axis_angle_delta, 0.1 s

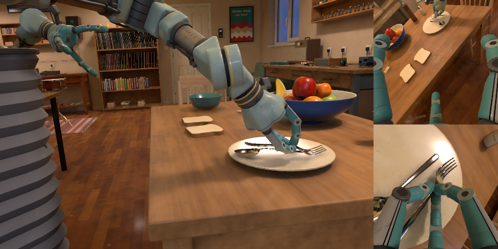R 522 -550 47, 58 -35 -74, -39 -91 13, 1, tips 0 -10 147, 4 2 144, -9 6 148. L 420 24 277, 19 -89 -42, -97 -23 3, 142, tips 0 82 147, 71 -41 147, -71 -41 147. Camera -93 -754 247, 76 61 -23, 62 -78 -5

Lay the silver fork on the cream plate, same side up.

right position: -0.1 0.1 -1.1; gripper: 0.0; thumb: 0.0 0.4 -0.3; index: 0.0 0.0 0.0; middle: 0.4 -0.5 -0.3
left position: 0.0 0.0 0.0; rotation: -0.11 -0.99 -0.06 0.1
